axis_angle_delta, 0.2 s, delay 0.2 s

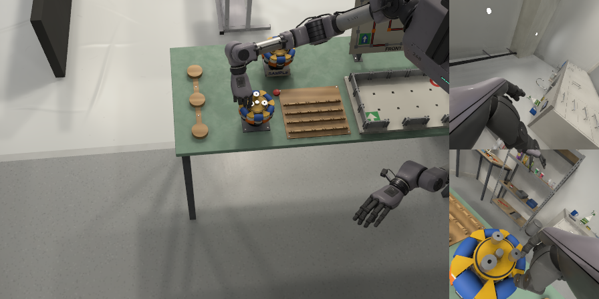R 458 -472 953, 0 0 -100, 33 94 0, 17, tips 15 25 124, 23 72 126, 5 44 74, -11 40 66, -27 37 59. L 485 216 1096, 72 25 -65, -69 13 -71, 96, tips 15 12 123, 26 -105 124, 5 -106 125, -16 -106 122, -40 -102 103. Base. Camera 1226 439 2556, -30 -41 -86, -82 58 1

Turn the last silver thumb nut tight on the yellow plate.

right position: -0.5 3.0 -0.2; rotation: -0.88 0.47 -0.01 0.3; gripper: 1.4; thumb: 0.0 0.0 0.0; index: 0.0 -0.4 -0.1; middle: 0.0 0.0 0.0; ring: 0.0 0.0 0.0; little: 0.0 0.0 -0.1
left position: -0.1 0.0 0.0; rotation: -0.29 0.88 -0.37 0.1
base: 0.0 0.0 0.0
